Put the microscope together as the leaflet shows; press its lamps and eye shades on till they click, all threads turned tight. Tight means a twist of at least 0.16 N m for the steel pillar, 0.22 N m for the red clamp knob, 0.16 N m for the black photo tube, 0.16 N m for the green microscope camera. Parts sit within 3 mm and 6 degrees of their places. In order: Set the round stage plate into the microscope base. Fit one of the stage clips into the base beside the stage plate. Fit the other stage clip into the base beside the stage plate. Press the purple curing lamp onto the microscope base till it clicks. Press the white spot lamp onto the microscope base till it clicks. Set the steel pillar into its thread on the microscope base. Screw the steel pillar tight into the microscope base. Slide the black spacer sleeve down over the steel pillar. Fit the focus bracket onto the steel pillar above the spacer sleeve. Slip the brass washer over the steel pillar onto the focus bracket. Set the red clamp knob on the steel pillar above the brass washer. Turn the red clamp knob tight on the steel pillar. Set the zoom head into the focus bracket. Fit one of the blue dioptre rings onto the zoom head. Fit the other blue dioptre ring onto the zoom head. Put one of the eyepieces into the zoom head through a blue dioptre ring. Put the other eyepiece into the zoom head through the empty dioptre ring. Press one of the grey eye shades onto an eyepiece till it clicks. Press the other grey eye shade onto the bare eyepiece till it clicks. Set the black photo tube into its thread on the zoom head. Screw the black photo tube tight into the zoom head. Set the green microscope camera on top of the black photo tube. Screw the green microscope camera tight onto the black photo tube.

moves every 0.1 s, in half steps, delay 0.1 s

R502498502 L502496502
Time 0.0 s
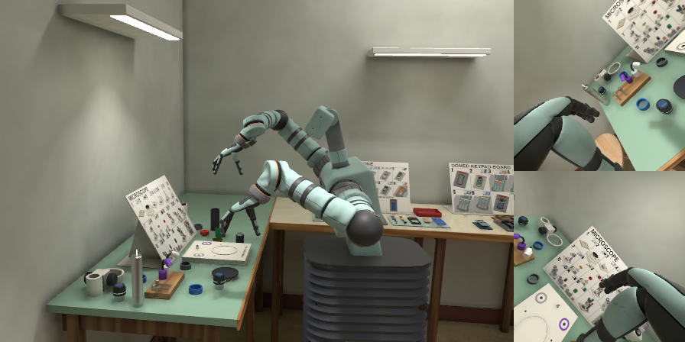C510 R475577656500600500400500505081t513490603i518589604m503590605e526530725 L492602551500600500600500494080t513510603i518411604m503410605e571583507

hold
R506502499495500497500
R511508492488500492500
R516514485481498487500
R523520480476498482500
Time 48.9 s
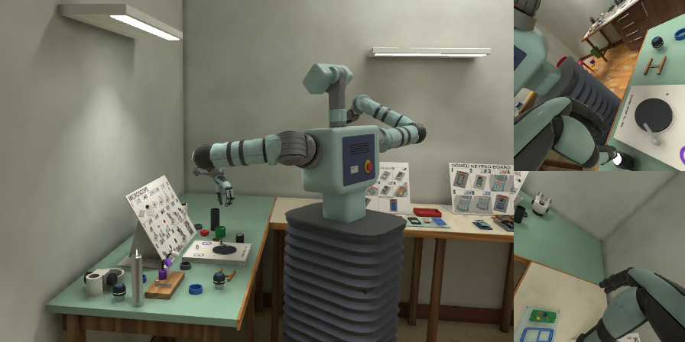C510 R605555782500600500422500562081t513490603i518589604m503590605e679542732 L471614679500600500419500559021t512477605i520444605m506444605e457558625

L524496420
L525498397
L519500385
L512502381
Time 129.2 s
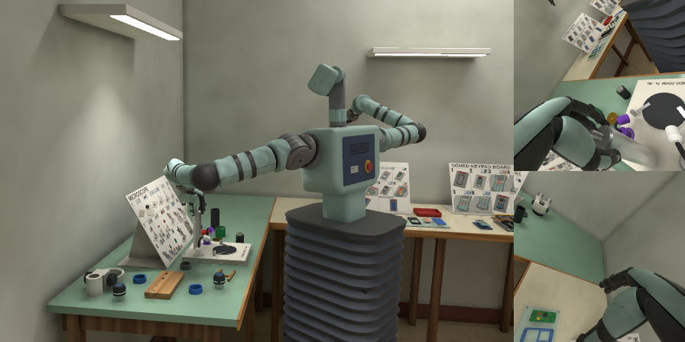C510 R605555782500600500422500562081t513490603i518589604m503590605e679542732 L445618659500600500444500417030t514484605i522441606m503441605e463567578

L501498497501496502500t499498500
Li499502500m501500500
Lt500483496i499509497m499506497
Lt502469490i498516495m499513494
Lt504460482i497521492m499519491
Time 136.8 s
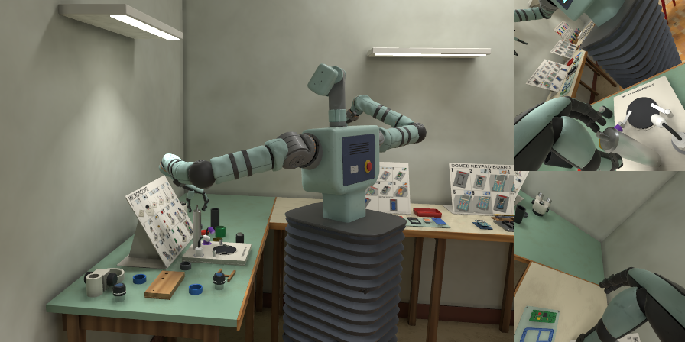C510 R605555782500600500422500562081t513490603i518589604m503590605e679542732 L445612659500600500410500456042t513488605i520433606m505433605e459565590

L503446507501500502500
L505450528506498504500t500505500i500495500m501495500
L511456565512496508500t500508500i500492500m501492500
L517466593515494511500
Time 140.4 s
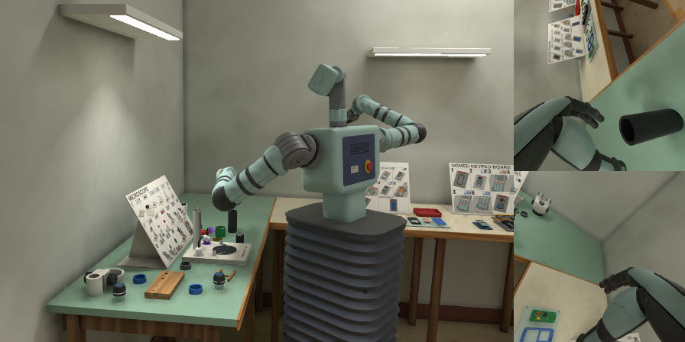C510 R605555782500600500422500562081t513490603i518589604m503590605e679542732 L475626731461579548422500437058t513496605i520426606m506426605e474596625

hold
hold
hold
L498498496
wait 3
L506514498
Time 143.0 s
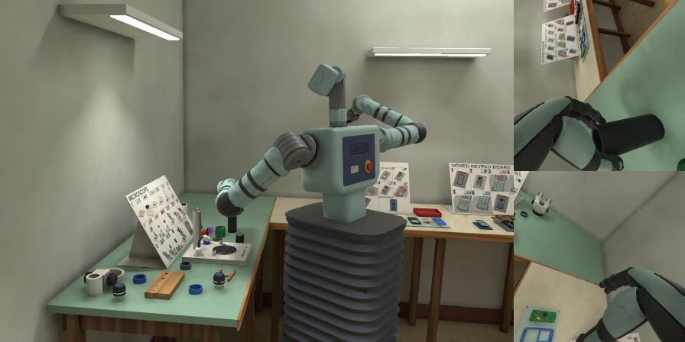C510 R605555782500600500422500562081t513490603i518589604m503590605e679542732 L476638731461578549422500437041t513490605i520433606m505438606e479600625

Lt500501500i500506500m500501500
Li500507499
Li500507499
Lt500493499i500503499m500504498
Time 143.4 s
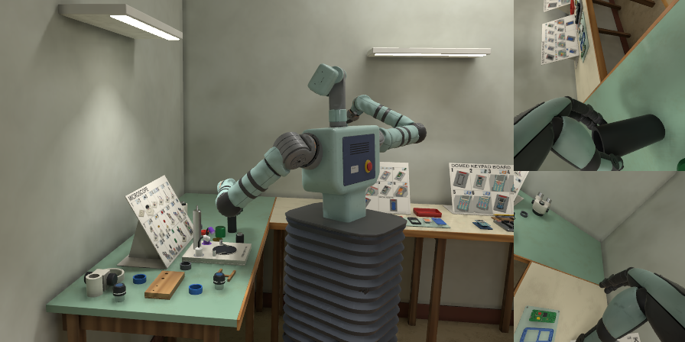C510 R605555782500600500422500562081t513490603i518589604m503590605e679542732 L476638731461578549422500437039t513491605i520440606m505440606e479600625

Lt501484498i499504499m500508498
Lt502476496i499508498m500510497
Li498510498m499510497
Lt502478495i499512497m499512496
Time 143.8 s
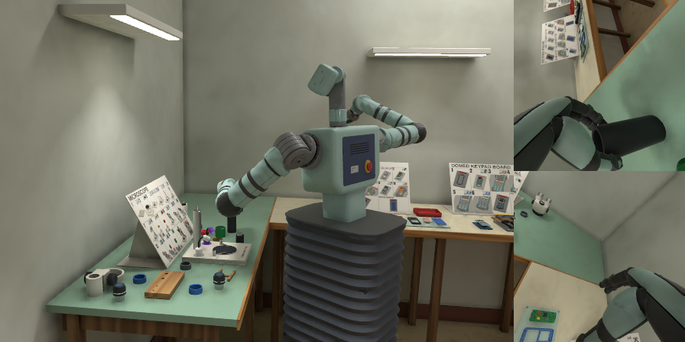C510 R605555782500600500422500562081t513490603i518589604m503590605e679542732 L476638731461578548422500437035t513488605i520440605m506441605e479600625

L501494497
L501478497
L501462497
L501460497
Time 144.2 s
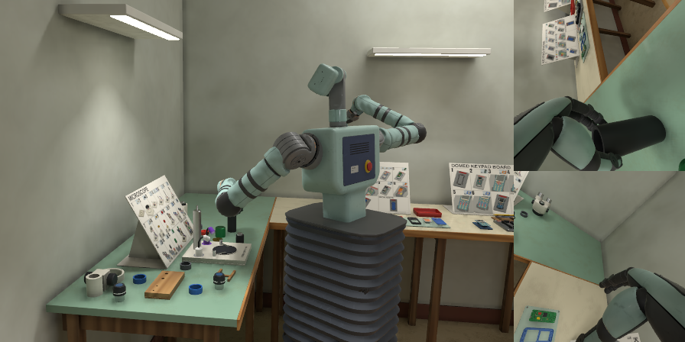C510 R605555782500600500422500562081t513490603i518589604m503590605e679542732 L476635731461578549422500437034t513488604i521440605m505442605e477599625

L501464497
L498476496
hold
hold
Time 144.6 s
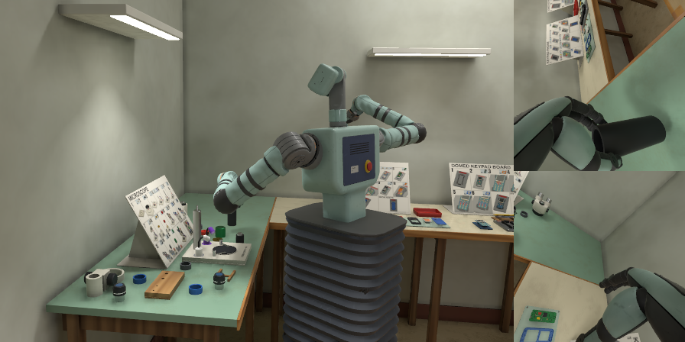C510 R605555782500600500422500562081t513490603i518589604m503590605e679542732 L476630731461578548422500437034t513488604i521440605m505442605e476597625

hold
L496476484
L489452468
L479438444
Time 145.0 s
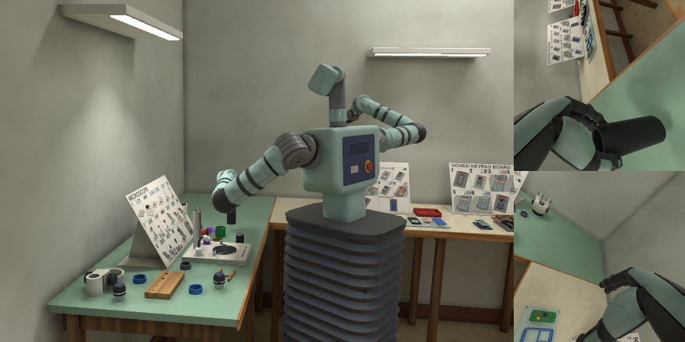C510 R605555782500600500422500562081t513490603i518589604m503590605e679542732 L475625728461578549422500437034t513488604i521440605m505442605e473596621

L468430422499500498500
L462428408e465462421
L460430402e471458415
L460434402497500499500e477450412
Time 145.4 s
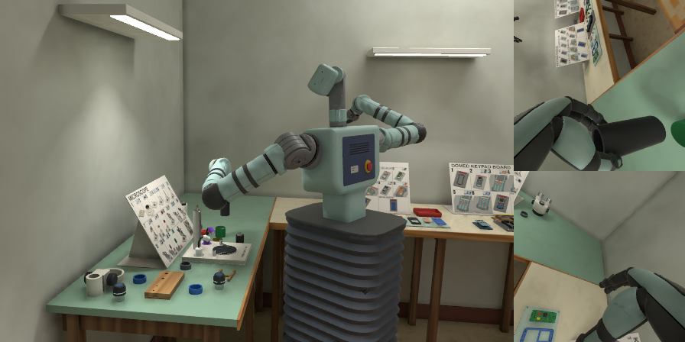C510 R605555782500600500422500562081t513490603i518589604m503590605e679542732 L466608707461579548422500437034t513488604i521440605m505442605e466587604

L459436400
L459436400
L458438398498500501500
L457440396
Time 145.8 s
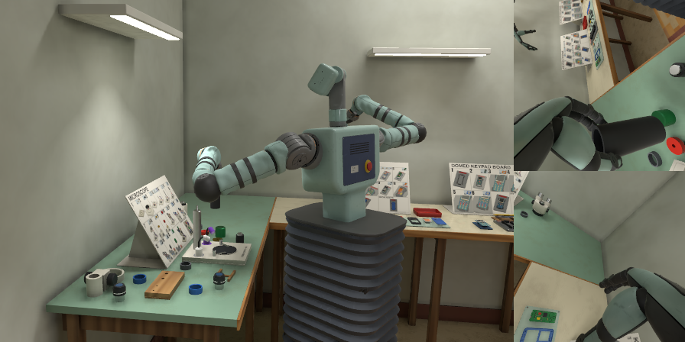C510 R605555782500600500422500562081t513490603i518589604m503590605e679542732 L457595685461579547422499437034t513488604i521440605m505442605e464574583

L458442398497500499500
L460446404e523446425
L463454411
L468468427
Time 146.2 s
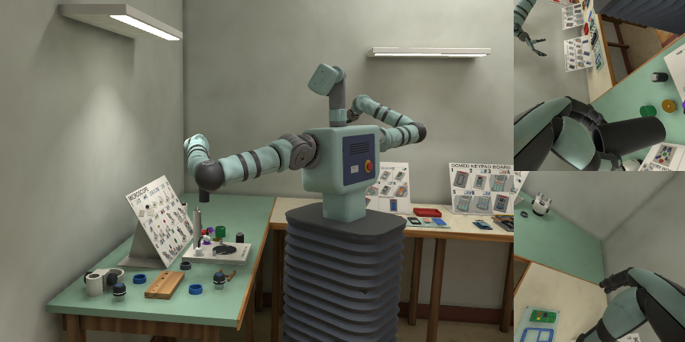C510 R605555782500600500422500562081t513490603i518589604m503590605e679542732 L449585666461579547422499437034t513488604i521440605m505442605e469562566

L477484445498500501500
L487508469
L495528487
L498532496
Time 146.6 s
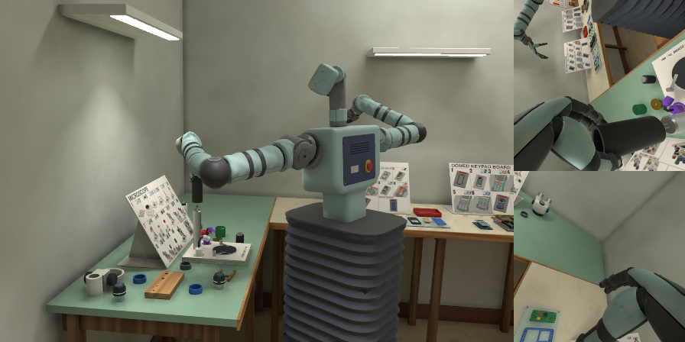C510 R605555782500600500422500562081t513490603i518589604m503590605e679542732 L446588659461580546422498437034t513488604i521440605m505442605e472561561

L501526497
L501514497
hold
hold
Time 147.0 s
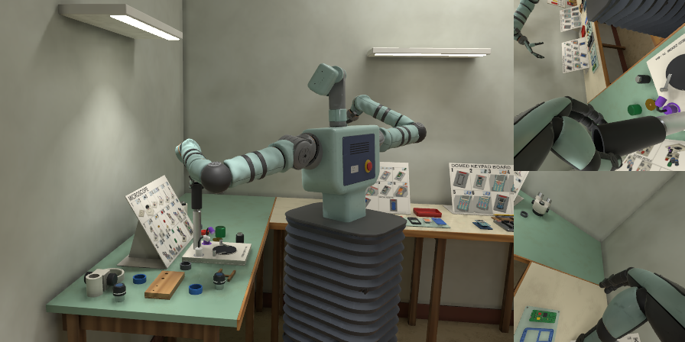C510 R605555782500600500422500562081t513490603i518589604m503590605e679542732 L446591659461580546422498437034t513488604i521440605m505442605e473564561

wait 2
L502498499
L504498498
L504496498
hold
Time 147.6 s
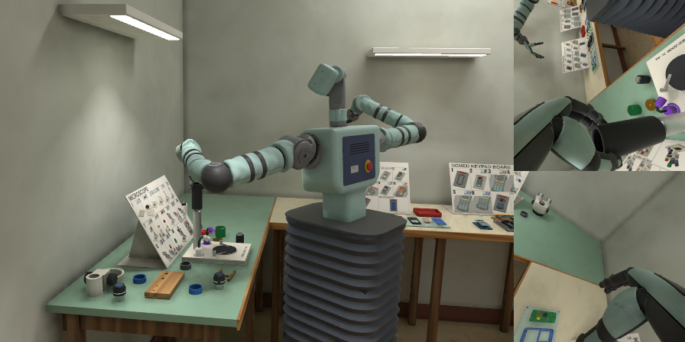C510 R605555782500600500422500562081t513490603i518589604m503590605e679542732 L446591659461580546422498437034t513488604i521440605m505442605e473564561

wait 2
L500500500499500498500
L501502502
L501504502
L502506499498500501500
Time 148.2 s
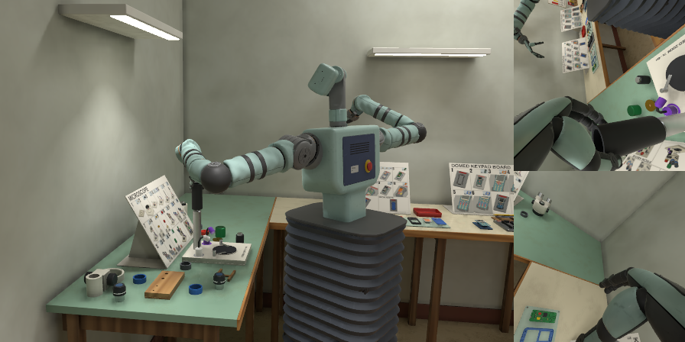C510 R605555782500600500422500562081t513490603i518589604m503590605e679542732 L446592659462580546422499437034t513488604i521440605m505442605e473565561

L501506497
L501506497
L502506499
L502506499t501478496i497512497m500511496
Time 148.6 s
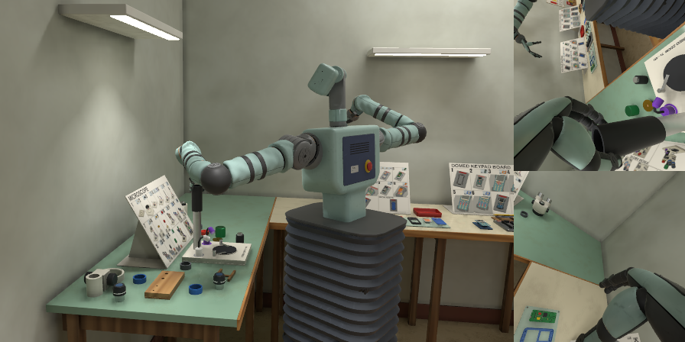C510 R605555782500600500422500562081t513490603i518589604m503590605e679542732 L446595659461581545422498437034t513488604i521440605m505442605e473566562

L501506497
L501506497
hold
hold
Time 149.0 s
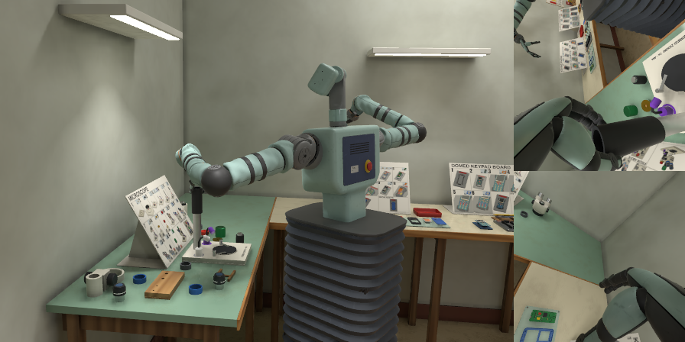C510 R605555782500600500422500562081t513490603i518589604m503590605e679542732 L446596659461580545422498437034t513489604i519441605m505443605e473567562

hold
L502514499
L502532499
L501542497
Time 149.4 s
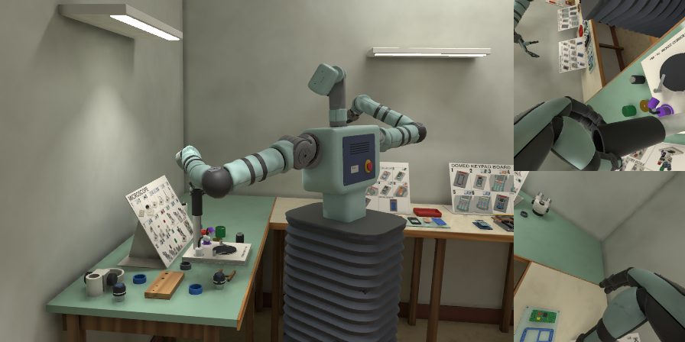C510 R605555782500600500422500562081t513490603i518589604m503590605e679542732 L446600659461581545422498437034t513489604i519441605m505443605e474569562

L501548497
L504550498
L504550498
L501550497
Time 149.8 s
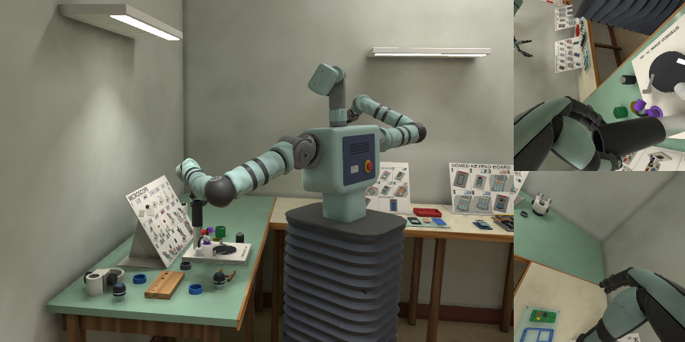C510 R605555782500600500422500562081t513490603i518589604m503590605e679542732 L446612659462581545422498437034t513489604i519441605m505443605e476576563

L502550499
L502550499
L501550497
L501548497
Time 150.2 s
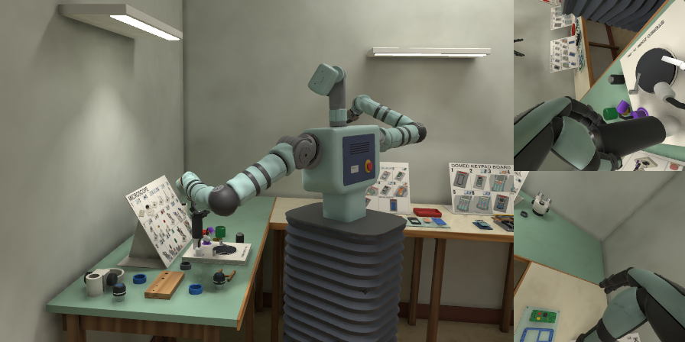C510 R605555782500600500422500562081t513490603i518589604m503590605e679542732 L446626659462581545422498437034t512489604i519441605m505443605e479584564

L502544499t501479496i499510498m500510496
L501536497t501478496m500511496
L501526497t501480496i499509498m500509496
Lt501482497i499508498
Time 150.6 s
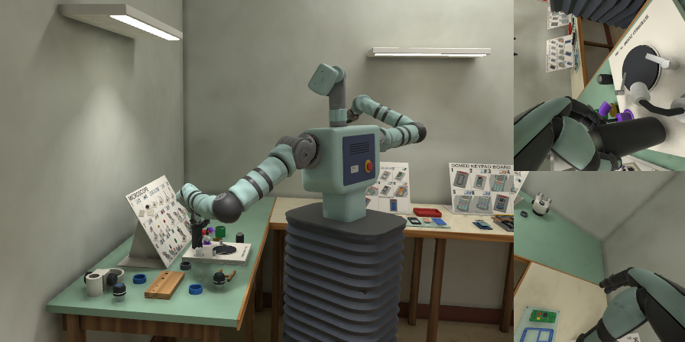C510 R605555782500600500422500562081t513490603i518589604m503590605e679542732 L446633659462580545422498437034t512489604i520441605m505442605e481589566

L502500499t501484498m500508497
hold
Lt502482497m500509497
Lt502485498i499506499m500507498
Lt501495500i500502500m500502500
Lt500501500i500499500m500499500
Lt500501500i500499500m500499500
Lt500502500i500498500m500498500
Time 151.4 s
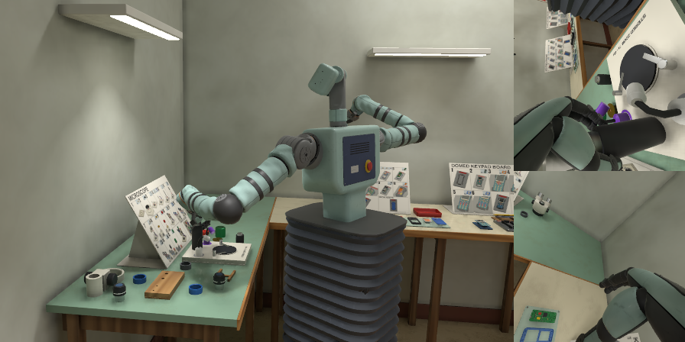C510 R605555782500600500422500562081t513490603i518589604m503590605e679542732 L446633659461581545422498437039t511491604i520439605m505440605e481589566

L499498498t500502500i500498500m500498500
Lt501505500i500493500m500492500
Lt501505500i500490500m500489500
Lt501502500
Lt501499500
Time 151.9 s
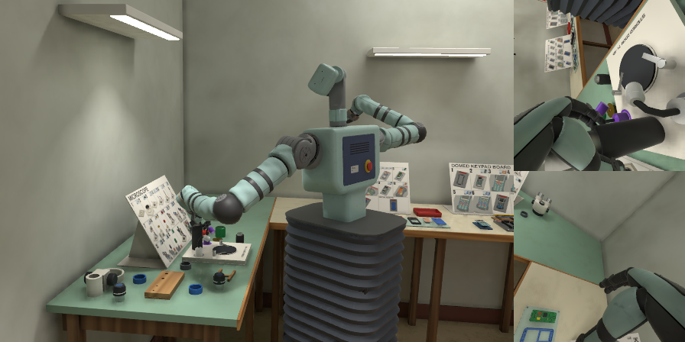C510 R605555782500600500422500562081t513490603i518589604m503590605e679542732 L446634659461581545422498437053t512495604i520429606m505430605e481589566

L502494499
L499484498t500498500
L499474498
L502466499t500499500
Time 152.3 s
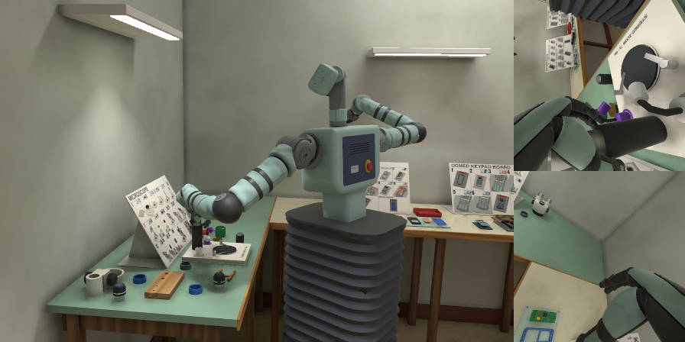C510 R605555782500600500422500562081t513490603i518589604m503590605e679542732 L446631659461581545422498437052t512494604i520429605m505429605e481587565

L502460499
L501456497
L501450497
L500436500
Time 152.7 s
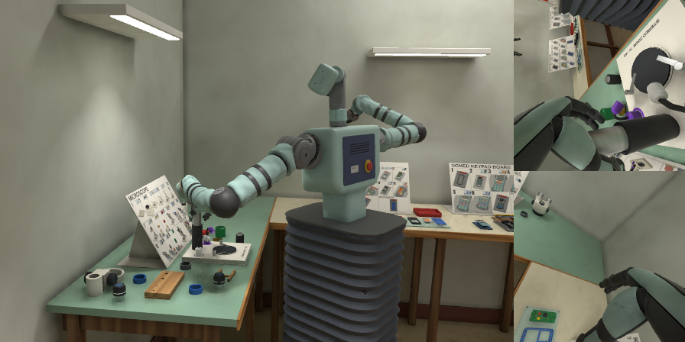C510 R605555782500600500422500562081t513490603i518589604m503590605e679542732 L446621659461580545422498437052t512493604i520429605m505429605e478582564

L500424500
L502422499
L502430499
L499448498
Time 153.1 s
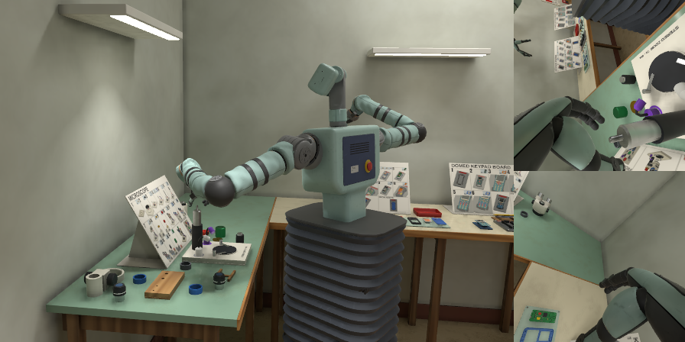C510 R605555782500600500422500562081t513490603i518589604m503590605e679542732 L446606659461580545422497437052t512493604i520429605m505429605e475572562

L501464497
L501478497
hold
hold
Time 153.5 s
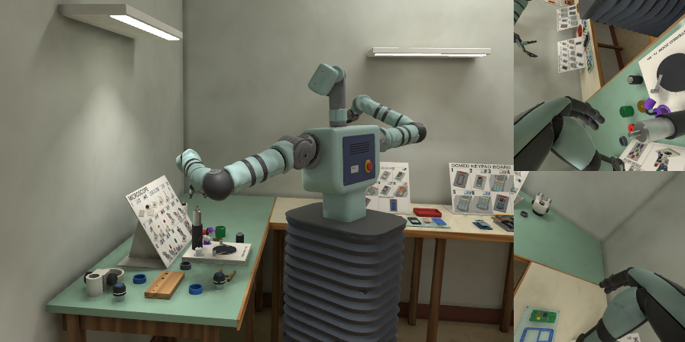C510 R605555782500600500422500562081t513490603i518589604m503590605e679542732 L446601659461581545422498437052t512493604i520429605m505429605e474569562

hold
B503496500
B510487500
B517477499
L502498514 B520472499
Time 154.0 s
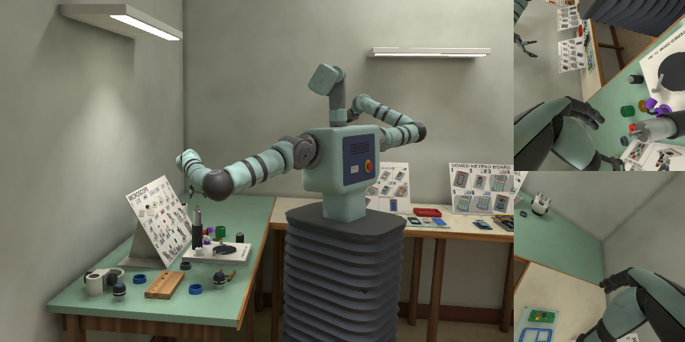C510 R605554784500600501422499562081t513490603i518589604m503590605e680542739 L446601662461580546422498437052t512493604i520429605m505429605e474569569

B518476499
B510487499
hold
hold
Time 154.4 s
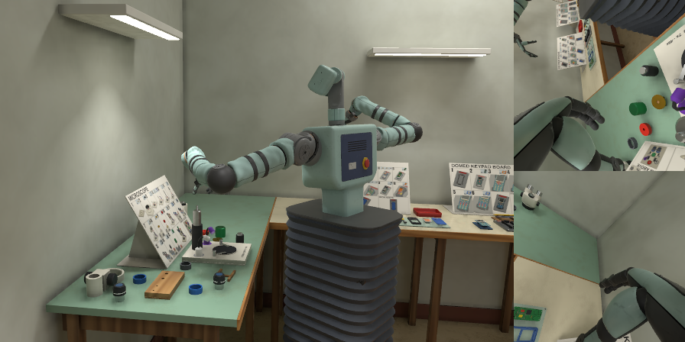C510 R607557800500600499422500563081t513490603i518589604m503590605e681542747 L448601678461581544422497438052t512493604i520429605m505429605e475569577

hold
hold
hold
hold
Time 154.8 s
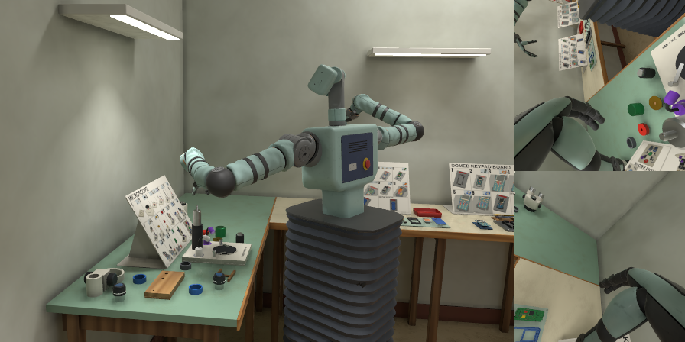C510 R607554795500600501422500563081t513490603i518589604m503590605e681542747 L447601673462580545422498437052t512493604i520429605m505429605e475570577

hold
hold
hold
L491478504
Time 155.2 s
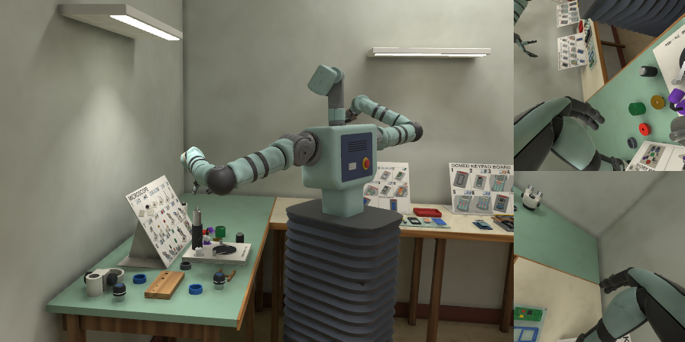C510 R607555797500600500422500563081t513490603i518589604m503590605e681542747 L447601675461581545422498437052t512493604i520429605m505429605e475569577

L481456517
L474436526
L469424530
L469422530
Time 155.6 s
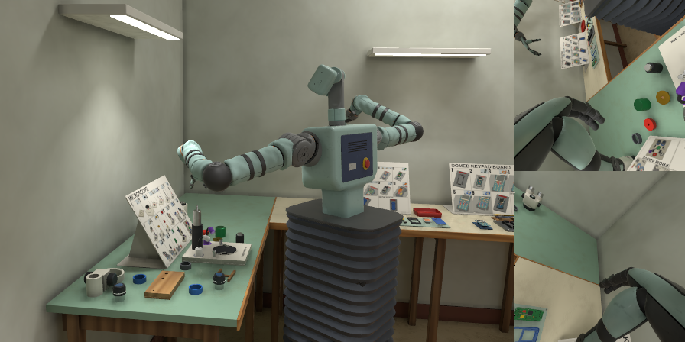C510 R607555797500600500422500563081t513490603i518589604m503590605e681542747 L443591679462581545422498438052t512493604i520429605m505429605e469564583

L473430524
L479446517
L486462512
L493478505
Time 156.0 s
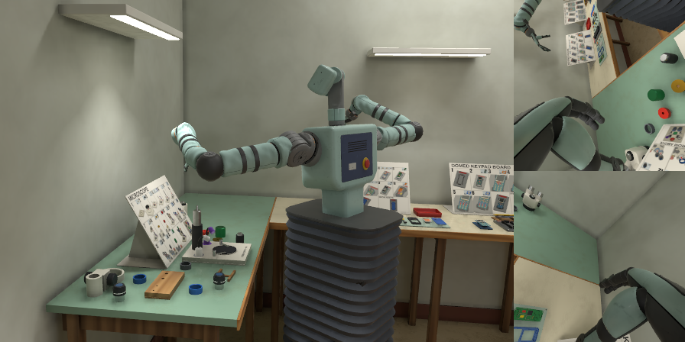C510 R607555797500600500422500563081t513490603i518589604m503590605e681542747 L437577684462581545422498438052t512493604i520429605m505429605e465559590

hold
hold
hold
R501500497 L502502499
R500510500e497514503 L500510500e499514503
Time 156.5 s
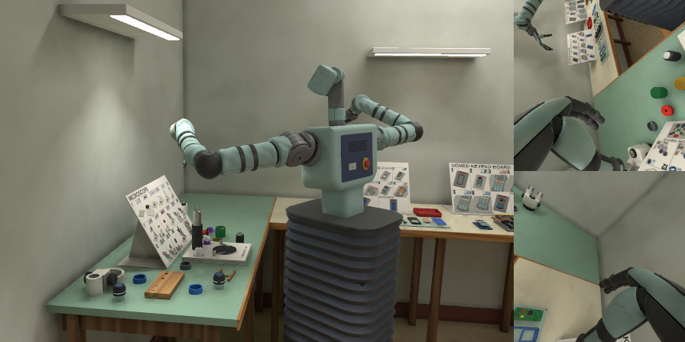C510 R607555796500600500422500563081t513490603i518589604m503590605e681542746 L436576685461581545422498437052t512493604i520429605m505429605e464559590

R500522500e495530504 L500522500e497528503
R500532500e495540504 L500534500e494538502
R500540500499500498500e494546502 L500542500499500498500e496544500
R500546500e494550502 L499548498e496548500
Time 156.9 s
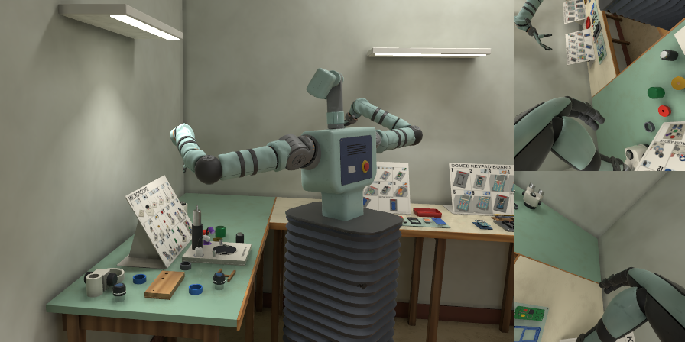C510 R606562797500600500422500563081t513490603i518589604m503590605e680550747 L436583685462581545422498437052t512493604i520429605m505429605e464567591

R499540498e496550502 L501542497e495544498
R501538497e496548500 L501538497e495542498
R504540498e496548500 L501538497e493542499
R502538499e494548500 L502538499e493542499
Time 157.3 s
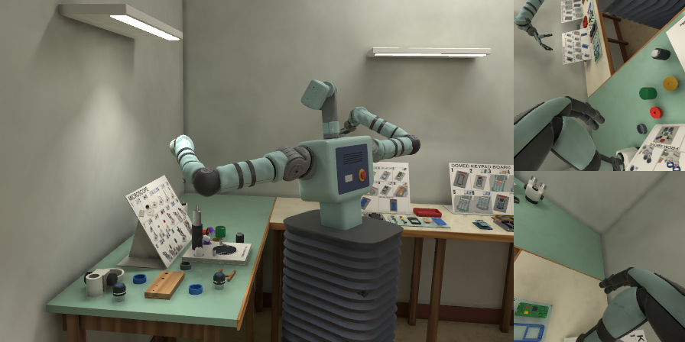C510 R606572797501600500422501563081t513490603i518589604m503590605e679561747 L436594685462581545422498437052t512493604i520429605m505429605e463577590

R500542500e494550500 L502542499e494544500
R499540498e494546500 L499540498e494542500
R501536497e494542500 L501536497e494540500
R503534497e493540499 L502534499500500500500e494538500
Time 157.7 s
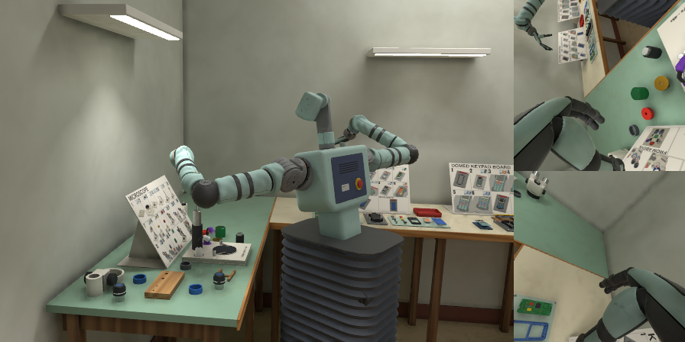C510 R606581797501600500422501563081t513490603i518589604m503590605e678572747 L436603685462581545422498437052t512493604i520429605m505429605e461586590

R503534497e493540499 L501536497e494538500
R502536499e493540499 L501536497e494540501
R502538499e493540499 L502536499e494542501
R502534499e494538496 L502534499e494540501
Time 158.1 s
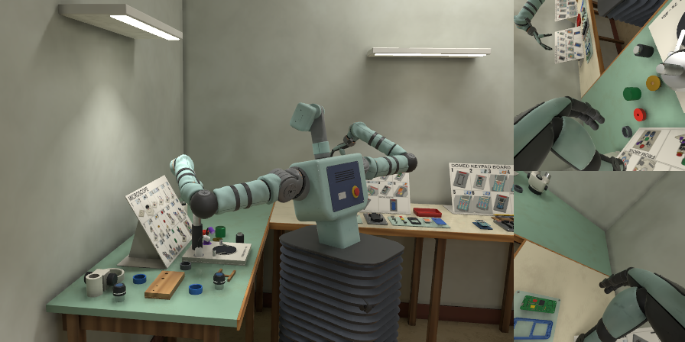C510 R606590797501600500422501563081t513490603i518589604m503590605e677581746 L436612685462581544422498437052t512493604i520429605m505429605e460595589

R503532497e494536496 L501532497e494540501
R503530497e493534494 L503530497e494540501
R503528497e492532492 L503526497e494542501
R503524497e492530492 L503522497e493544503
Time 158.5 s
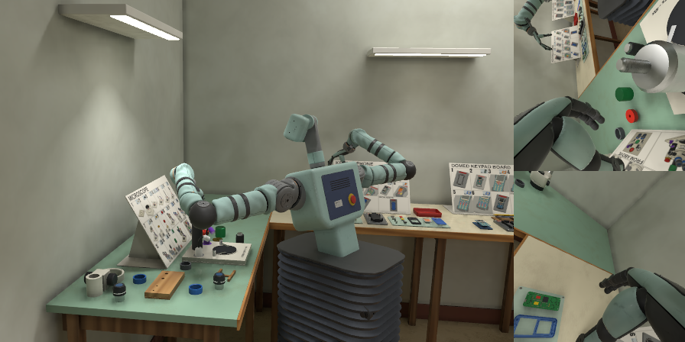C510 R606598797501600500422500563081t513490603i518589604m503590605e676589744 L436620685462581544422498437052t512493604i520429605m505429605e459604589

R503514497501500502500e495516489 L503510497501500502500e494532502
R505502496e498500490 L503498497
hold
hold
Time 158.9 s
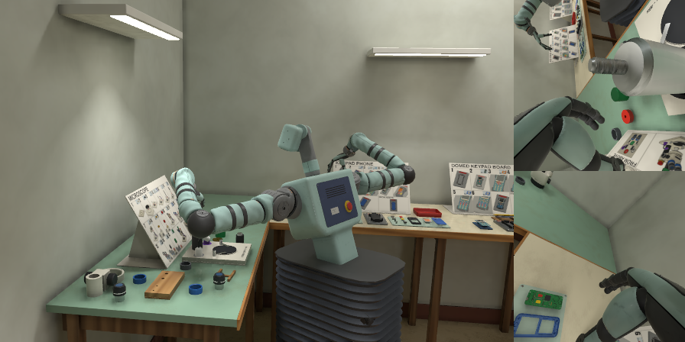C510 R607600796500600501422500563081t513490603i518589604m503590605e675591742 L436621685461581545422497437052t512493604i520429605m505429605e459608589

hold
hold
L500500500
Lt500504500i500494499m500497500
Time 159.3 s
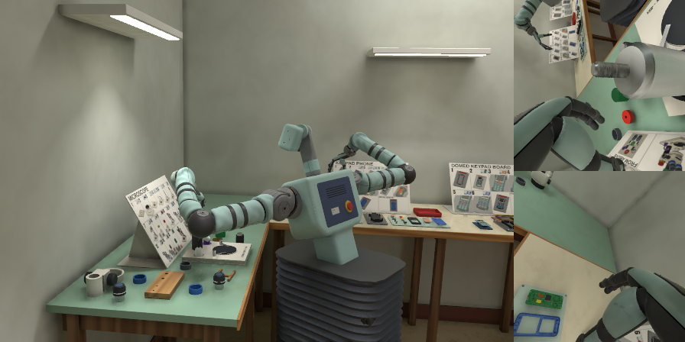C510 R607600796500600500422500563081t513490603i518589604m503590605e675591742 L436622685461581545422497437052t512493604i520429605m505429605e459608589

Lt500517498i500480495m500486498
Lt500529493i499470490m499473493
Lt500530488i498469486m498467488
Lt500523486i498479488
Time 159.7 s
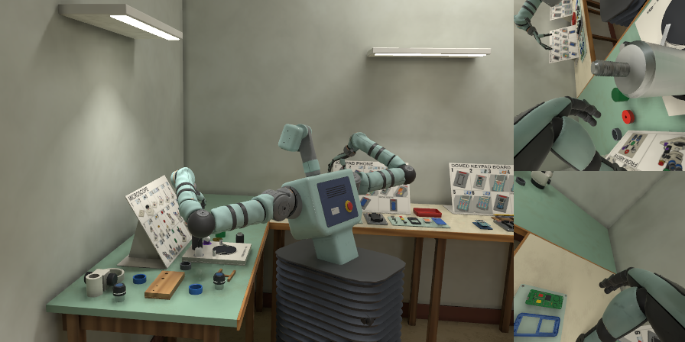C510 R607600796500600500422500563081t513490603i518589604m503590605e675591742 L436622685461581545422497437080t512519600i519400597m504404600e459608589

Lt499512491m499485491
Lt500505495
Lt501502497
L501494497502500499500t501498501i500503503m500504503
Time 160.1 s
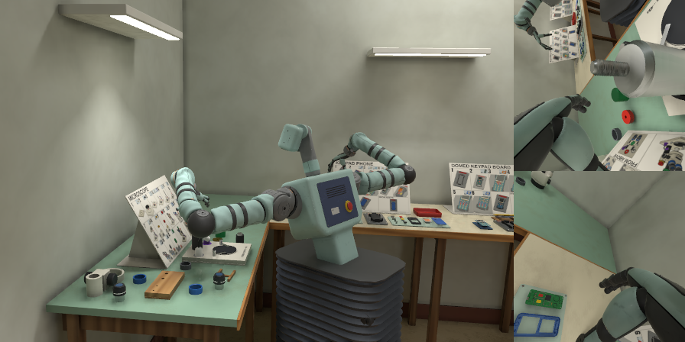C510 R607600796500600500422500563081t513490603i518589604m503590605e675591742 L436622685461581545422497437080t512531590i518390590m503390591e458608589

L499470498504492494500t500496503i500505504m500505504
L497440497504484489500t500496504i500505504m500505504
L489414494506474484500t500497503i500506504m500505504
R502498499 L478398490508466479500t500498502i500505504m500505504
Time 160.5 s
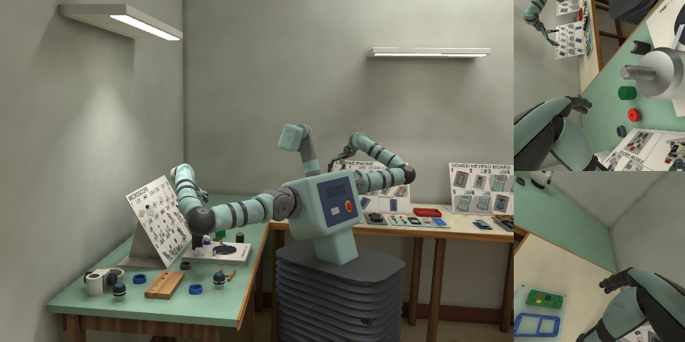C510 R607600796500600500422500563081t513490603i518589604m503590605e675591742 L435613684462582543428504431080t513527593i518395594m503394595e459602589

L465390485511458475500t500498501i500504503
L451390478512452473500t500498501
L438396468511448471500t500497502
L429406461511444471500m500501500
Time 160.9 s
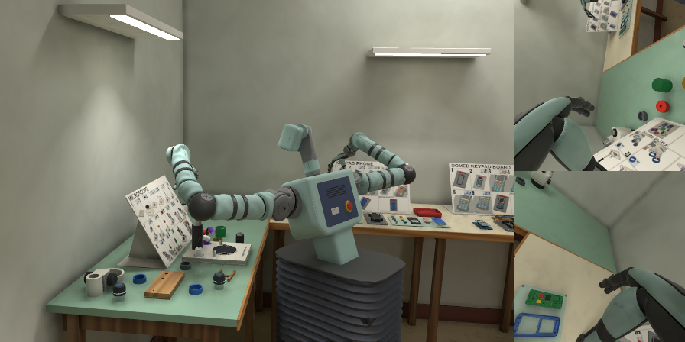C510 R607600797500600500422500563081t513490603i518589604m503590605e675591742 L424587679467587537462524410080t513524595i518399597m504399599e460589589

L422420451512440473500t500497502i500504502m500502501
L419430444510440474500t500499500i500501500m500500499
L418444438508438474500t500499500m500499500
L420454432508436474500i500498499
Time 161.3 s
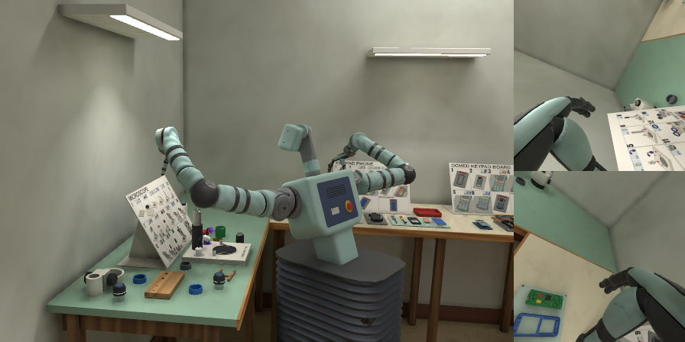C510 R607600796500600500422500563081t513490603i518589604m503590605e675591742 L407572668471591530511534407080t513522597i518401598m504399598e462580590

L426466425507436477500
L428476420506436480500
L433484416505436481500
L440492413503434481500
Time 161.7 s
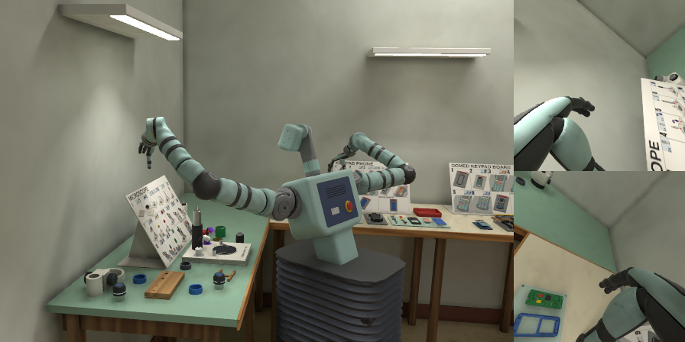C510 R607600796500600500422500563081t513490603i518589604m503590605e675591742 L392566653475594523553533422080t513521597i518399597m504399599e463575591

L445500410503434481500
L451506408502434484500
L459514407501432487500
L465522404501432487500
